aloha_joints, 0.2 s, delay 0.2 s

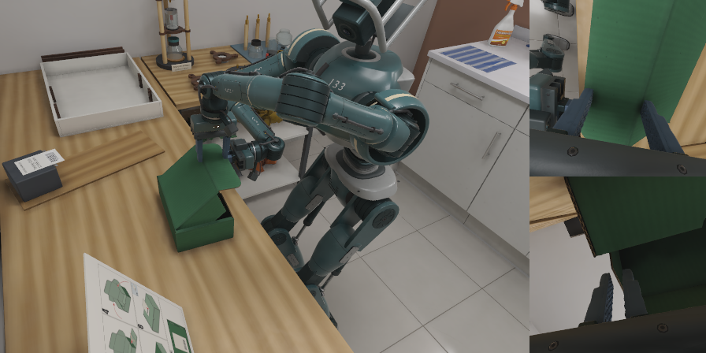R joints 63 26 -117 124 -39 -107 109, 423 -69 932, 100 4 -1, -4 100 6, 14. L joints 118 12 -115 97 115 -69 -13, 432 5 1003, 5 -1 -100, 100 5 5, 60. Torso joints 389. Base. Camera 602 814 1614, -29 -71 -64, -94 32 7
[2.067, 0.212, -2.008, 1.687, 1.999, -1.206, -0.221, 0.55, 1.093, 0.460, -2.047, 2.166, -0.679, -1.868, 1.903, 0.12, 0.389, 0.000, 0.000, 0.000]

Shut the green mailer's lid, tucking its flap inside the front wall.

[2.067, 0.215, -2.009, 1.687, 1.999, -1.207, -0.223, 0.55, 1.199, 0.702, -1.857, 2.353, -0.210, -1.603, 1.708, 0.12, 0.388, 0.000, 0.000, 0.000]
